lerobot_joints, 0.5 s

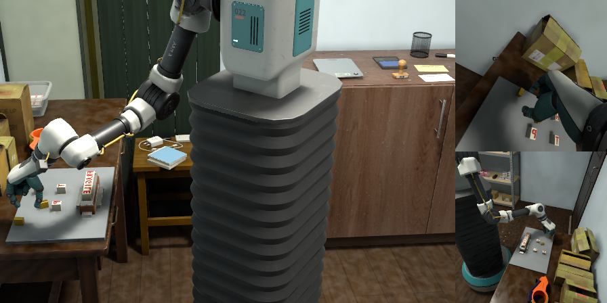R joints 0 22 86 -12 -69 62, 399 -465 821, -5 -2 -100, 54 -84 0, 22, tips 15 22 124, 15 72 125, 6 44 74, -10 40 66, -22 40 59. Torso joints 449. Base. Camera 1288 748 1712, -74 -49 -46, -56 83 1
{"j1.pos": -0.4, "j2.pos": 22.2, "j3.pos": 85.8, "j4.pos": -11.6, "j5.pos": -68.6, "j6.pos": 62.4, "grip.pos": 22, "thumb_x.pos": 15.0, "thumb_y.pos": 21.5, "thumb_z.pos": 124.1, "index_x.pos": 15.1, "index_y.pos": 72.4, "index_z.pos": 125.3, "middle_x.pos": 6.5, "middle_y.pos": 43.7, "middle_z.pos": 74.2, "ring_x.pos": -9.6, "ring_y.pos": 40.5, "ring_z.pos": 65.9, "little_x.pos": -21.6, "little_y.pos": 39.6, "little_z.pos": 59.0, "t1.pos": 449.5, "forward.pos": 0.0, "left.pos": 0.0, "turn_left.pos": 0.0}

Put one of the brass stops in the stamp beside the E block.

{"j1.pos": 3.3, "j2.pos": 22.9, "j3.pos": 79.4, "j4.pos": -10.2, "j5.pos": -63.6, "j6.pos": 63.8, "grip.pos": 22, "thumb_x.pos": 15.2, "thumb_y.pos": 20.8, "thumb_z.pos": 124.1, "index_x.pos": 15.1, "index_y.pos": 72.1, "index_z.pos": 125.3, "middle_x.pos": 6.4, "middle_y.pos": 43.8, "middle_z.pos": 74.5, "ring_x.pos": -9.6, "ring_y.pos": 40.6, "ring_z.pos": 65.9, "little_x.pos": -21.5, "little_y.pos": 39.6, "little_z.pos": 59.1, "t1.pos": 449.5, "forward.pos": 0.0, "left.pos": 0.2, "turn_left.pos": 0.0}
